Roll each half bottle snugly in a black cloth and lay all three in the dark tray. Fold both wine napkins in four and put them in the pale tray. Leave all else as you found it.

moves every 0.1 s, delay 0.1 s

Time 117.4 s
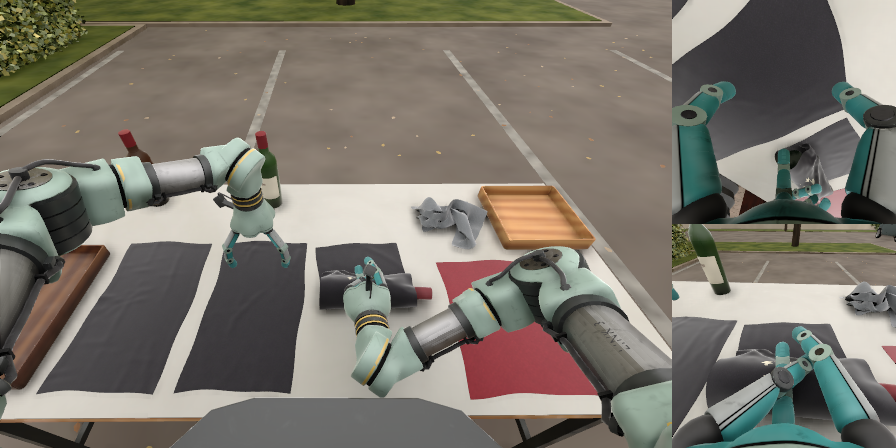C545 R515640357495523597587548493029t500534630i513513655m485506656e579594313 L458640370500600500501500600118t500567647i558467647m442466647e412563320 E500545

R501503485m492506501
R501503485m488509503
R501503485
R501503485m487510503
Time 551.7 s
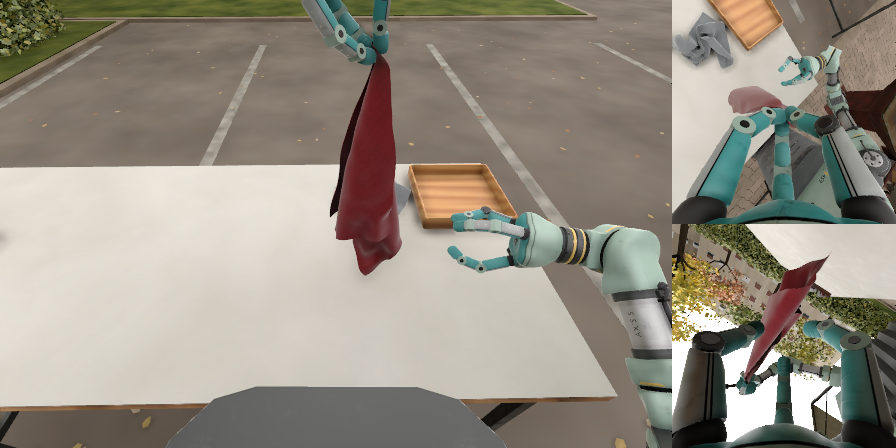C545 R555599346404509527472500404051t500466647i529517647m471517647e611618263 L511527353557582507582443492000t500509648i504498646m495494648e424505311 E500545

R497499497501503499500 L497498499500486500500
R497498497 L497498499500486500500
R497498497500502500500 L496498499500486500500
R496498497500502500500 L496499499500487500500e496493494
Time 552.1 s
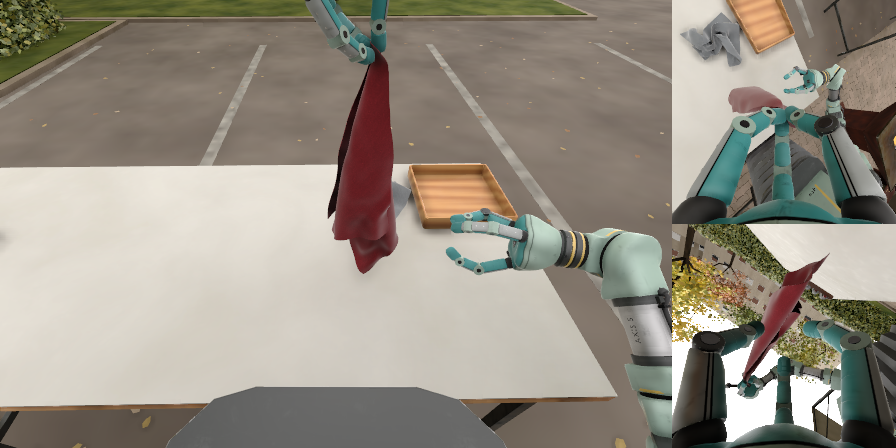C545 R554600346405510530470501405051t500466647i529517647m471517647e611620262 L511527354555582517582443507000t500509648i504498646m495494648e421503309 E500545

R496499497500503500500 L496499499500487500500
R496499497 L497499499501486500500
R497499497500502500500 L497499499500486500500
R497498497500502500500 L497499499500486500500
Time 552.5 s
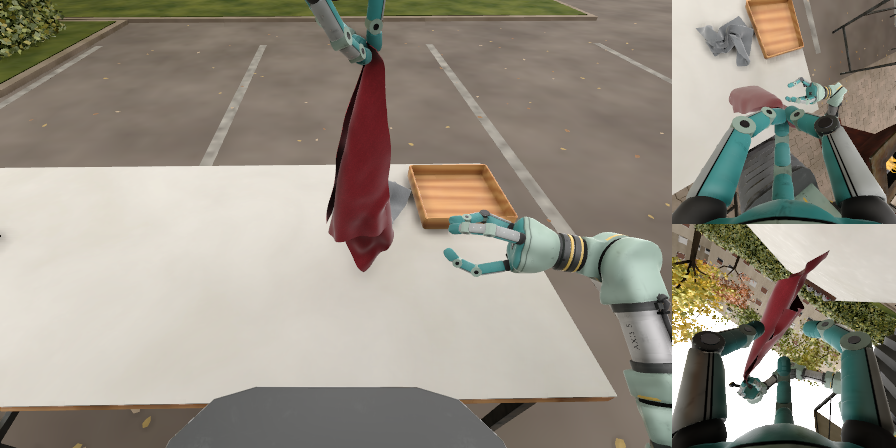C545 R553600345406509533467501406051t500466647i529517647m471517647e610621260 L510527354551582526580443521000t500509648i504498646m495494648e420500306 E500545

R497498497500503500500 L497499499500486500500
R497498497500503500500 L497498499501486500500
R497498497 L497498498500487500500
R496499497500502499500 L497499499500487500500
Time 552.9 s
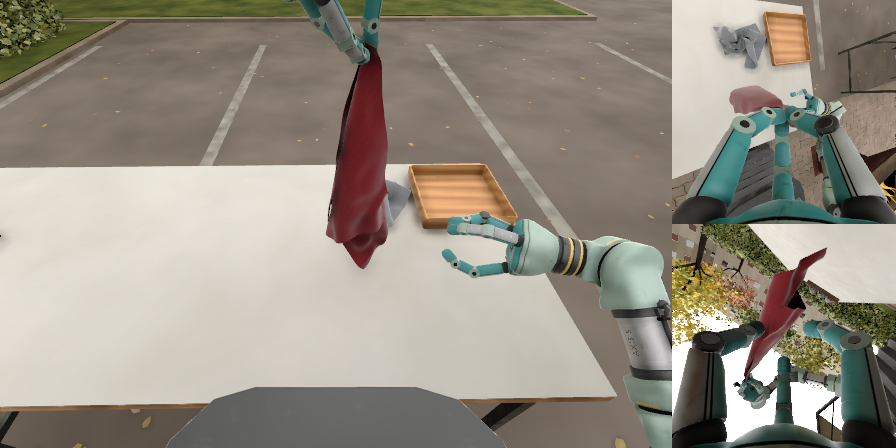C545 R553600345407509536464500407051t500466647i529517647m471517647e609622258 L509527355546582535575443534000t500509648i504498646m495494648e420497304 E500545

R496499497500502499500 L497499499500487500500
R496499497500503500500 L497499500500486500500
R497498496 L497499499500486500500
R496498496500502500500 L497498499500486500500
